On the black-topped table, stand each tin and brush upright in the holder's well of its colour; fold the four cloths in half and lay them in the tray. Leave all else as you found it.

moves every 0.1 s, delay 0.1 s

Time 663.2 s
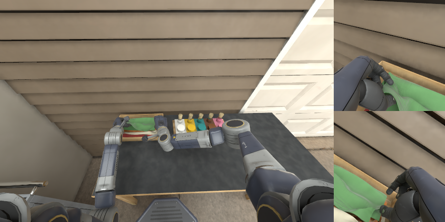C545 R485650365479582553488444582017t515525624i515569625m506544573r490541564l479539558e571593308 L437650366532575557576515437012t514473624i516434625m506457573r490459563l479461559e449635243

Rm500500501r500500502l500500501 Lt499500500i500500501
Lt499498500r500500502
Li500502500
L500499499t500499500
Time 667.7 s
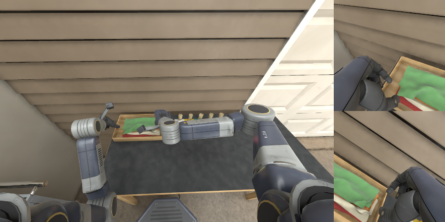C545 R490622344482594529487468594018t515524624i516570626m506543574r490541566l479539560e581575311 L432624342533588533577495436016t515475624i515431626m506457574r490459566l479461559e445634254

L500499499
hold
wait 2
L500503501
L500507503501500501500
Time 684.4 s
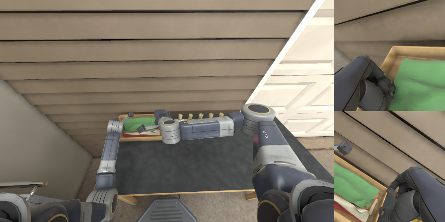C545 R490622344482594529487469594018t515524624i516570626m506543574r490541566l479539560e581575311 L425661363508597521573509432000t521456580i517453624m506456574r490460566l478461560e444633257

L500500499
L501501499
hold
L501501499
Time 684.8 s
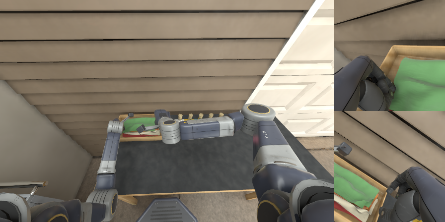C545 R490622344482594529487469594018t515524624i516570626m506543574r490541566l479539560e581575311 L425662363508597522573509432000t521456580i517453624m506456574r490460566l478461560e445633256

L500501498
L500502496
L500502494m501500500
L500502493
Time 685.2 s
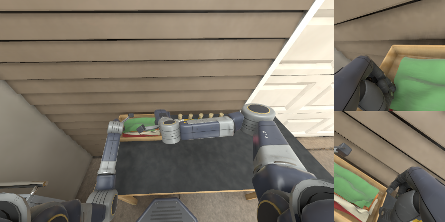C545 R490622344482594529487469594018t515524624i516570626m506543574r490541566l479539560e581575311 L425662362508597522573509432000t521456580i517453624m506456574r490460566l478461560e445633256

L499501493
L499502493r500500499
L499502493
L499503493m500501500
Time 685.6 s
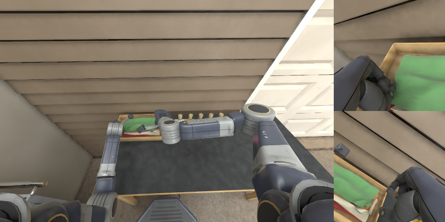C545 R490622344482594529487469594018t515524624i516570626m506543574r490541566l479539560e581575311 L425662360508597522573510432000t521456580i517453624m507456574r490460566l478461560e445634254

L499503493
L498503493
L498503494
L499503495m499500500r501500500
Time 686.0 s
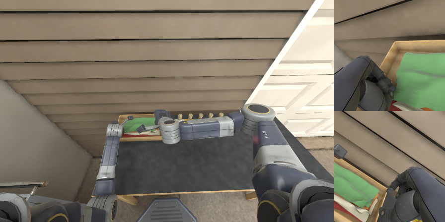C545 R490622344482594529487469594018t515524624i516570626m506543574r490541566l479539560e581575311 L425662358507597522573510432000t521456580i517453624m507457574r490460566l478461560e446634252

hold
Lm500499500
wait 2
L499498500
L497497501
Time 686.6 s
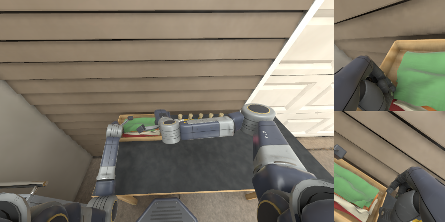C545 R490622344482594529487469594018t515524624i516570626m506543574r490541566l479539560e581575311 L425662358507597522573510432000t521456580i517453624m506456574r491460566l478461560e446634252

L497496503500499501500r499500500
L499495504500499503500
L501496504499500506500
L501498503499499508500
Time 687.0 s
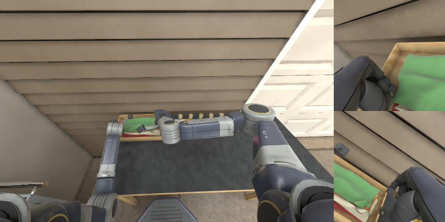C545 R490622344482594529487469594018t515524624i516570626m506543574r490541566l479539560e581575311 L424660359504598521573511433000t521456580i517453624m506456574r490460566l478461560e445634253

L501499503500499509500
L502500503500499509500
L502500503499499508500
L502500502499499508500
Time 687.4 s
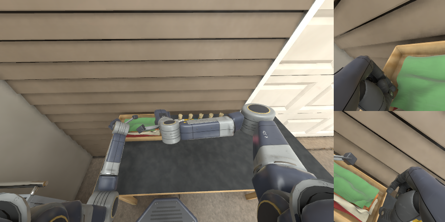C545 R490622344482594529487469594018t515524624i516570626m506543574r490541566l479539560e581575311 L424660361490598519572521434000t521456580i517453624m506456574r490460566l478461560e446633256

L502501502500499506500
L502503502500499503500
L502503501
L502502500
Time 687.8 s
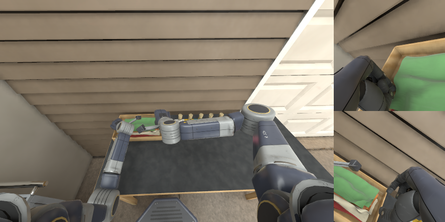C545 R490622344482594529487469594018t515524624i516570626m506543574r490541566l479539560e581575311 L425661362484597519571524434000t521456580i517453624m506456574r490460566l478461560e446633257

hold
L500500499
L500500499
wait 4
L500501499
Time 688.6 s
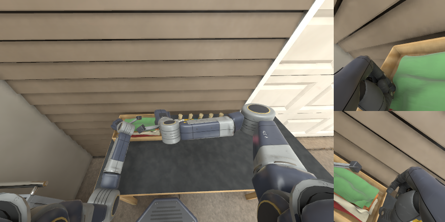C545 R490622344482594529487469594018t515524624i516570626m506543574r490541566l479539560e581575311 L425662362484597519571524434000t521456580i517453624m506456574r490460566l478461560e446633257

hold
L500501499
hold
L501501499
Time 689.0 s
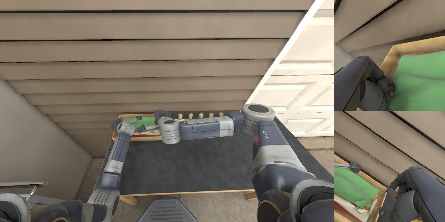C545 R490622344482594529487469594018t515524624i516570626m506543574r490541566l479539560e581575311 L425663362484597519571524434000t521456580i517453624m506456574r490460566l478461560e446633257

hold
L500501499
L500501499i500498501
L500501498
L500502498
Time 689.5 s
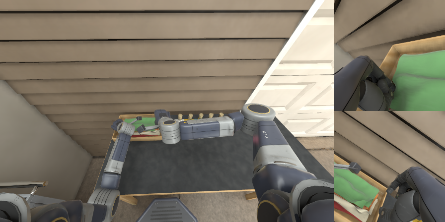C545 R490622344482594529487469594018t515524624i516570626m506543574r490541566l479539560e581575311 L425663362484597519571525434000t521456580i517453624m506456574r490460566l478461560e446633257

hold
hold
Li499499500
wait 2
Li499498501
L500502498
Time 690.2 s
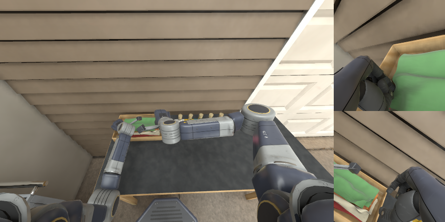C545 R490622344482594529487469594018t515524624i516570626m506543574r490541566l479539560e581575311 L425663362484597519571525434000t521456580i517452624m506456574r490460566l478461560e446633257

L500502496i500499500
L500502495
L499502495
L499502495i500501500
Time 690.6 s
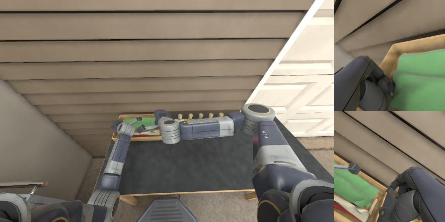C545 R490622344482594529487469594018t515524624i516570626m506543574r490541566l479539560e581575311 L425663361484597519571525434000t521456580i517451625m506456574r490460566l478461560e446633256

L499503494
L500503494
L500503494i500502499
L499503494
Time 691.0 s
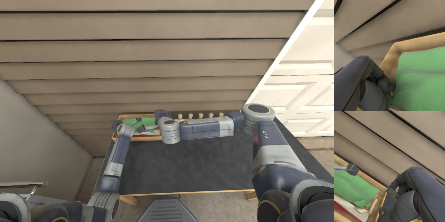C545 R490622344482594529487469594018t515524624i516570626m506543574r490541566l479539560e581575312 L425663360484597519571525434000t521456580i517451625m506456574r490460566l478461560e446634254

L499503494
L500503494i499498500
L500503494
L500503494i500503499
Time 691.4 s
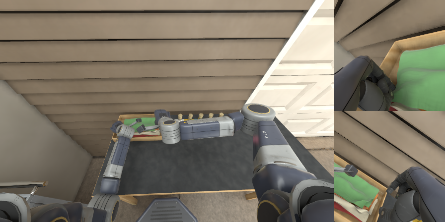C545 R490622344482594529487469594018t515524624i516570626m506543574r490541566l479539560e581575311 L425663358484597519571525434000t521456580i517451624m506456574r490460566l478461560e446634253

L499503495i501505498
Li501507498
L500504497i501507497
Li500502499
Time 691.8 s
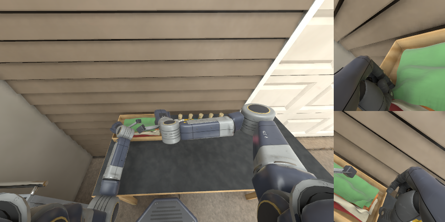C545 R490622344482594529487469594018t515524624i516570626m506543574r490541566l479539560e581575311 L425663357484597519571525435000t521456580i517452624m506456574r490460566l478461560e447634252

Li501504498
Li501507497
Li500504499
L500499499500500500500i502509496
L500499498499500500500i501507497
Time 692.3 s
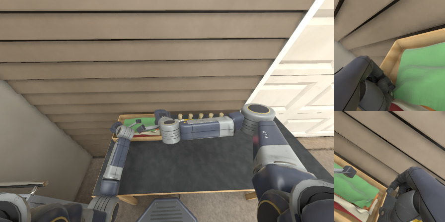C545 R490622344482594529487469594018t515524624i516570626m506543574r490541566l479539560e581575312 L425663357484597519571525435000t521456580i518455623m506456574r490460566l478461560e447634252

L499498498i501505498
R500499499 L498494499501501498500i499495503
L497490499502501496500i498492504
L496489498502500494500
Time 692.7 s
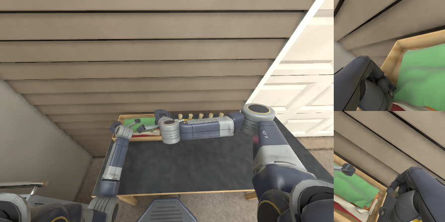C545 R490622344482594529487469594018t515524624i516570626m506543574r490541566l479539560e581575311 L424662357486597520571524434000t521456580i518457623m506456574r490460566l478461560e447634251

L495488497502500493500i499497501
L495486496503500492500
L498484494505500490500
L499483492505500489500
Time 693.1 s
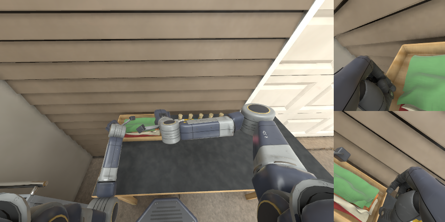C545 R490622344482594529487469594018t515524624i516570626m506543574r490541566l479539560e581575311 L423656356497597524574518435000t521456580i517453624m506456574r490460566l478461560e446634250

L500482490505500489500
L501482488506500489500
L501484486505499491500
L502487486504499493500
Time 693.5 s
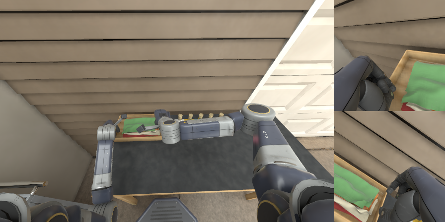C545 R490622344482594529487469594018t515524624i516570626m506543574r490541566l479539560e581575311 L424649352513594532576511436000t521456580i517453624m506456574r490460566l478461560e447635247

L502489487503499495500
L502490489502499496500
L502491490502499496500
L502493491502500496500
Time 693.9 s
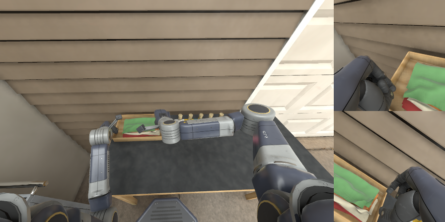C545 R490622344482594529487469594018t515524624i516570626m506543574r490541566l479539560e581575311 L425644347519591536578508438000t521456580i517453624m506456574r490460566l478461560e448635243

L501494492501500497500
L501495493501500498500
L501496495
hold
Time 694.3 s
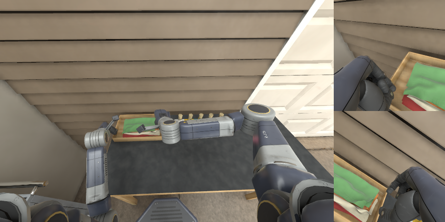C545 R490622344482594529487469594018t515524624i516570626m506543574r490541566l479539560e581575311 L425642344523590538579506438000t521456580i517453624m506456574r490460566l478461560e449636240

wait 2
Lt500499502i499496501m500500501
Lt499501515i499484504m499499511r500501505l500501501
Lt497517537i500462504m498489532r500498526l501503514
Lt495545541i502454502m498459547r498471551l499490539
